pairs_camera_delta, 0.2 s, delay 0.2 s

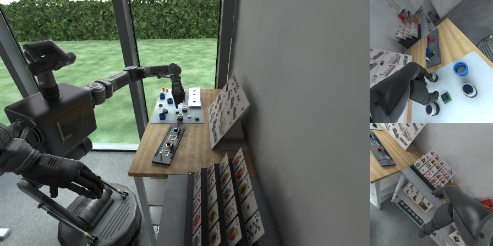R -286 180 507, 3 83 55, 99 -12 12, 96, tips 15 -12 123, 21 106 124, 4 106 125, -13 107 122, -28 104 102. L -54 -115 1212, 5 84 55, -13 -54 83, 18, tips 15 -24 124, 15 -69 125, 7 -44 74, -10 -40 66, -22 -40 59. Base. Camera 654, -3 -83 -55

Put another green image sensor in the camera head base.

R: position x=+0 y=+0 z=+0 | L: position x=+1 y=-2 z=+29 rotation rx=-0.1 ry=-3.3 rz=-0.2 grip=+1 thumb thumb_x=+0 thumb_y=+0 thumb_z=+0 index index_x=+0 index_y=+0 index_z=+0 middle middle_x=+0 middle_y=+0 middle_z=+0 ring ring_x=+0 ring_y=+0 ring_z=+0 little little_x=+0 little_y=+0 little_z=-1 | base forward=+0 left=+0 turn_left=+0.0
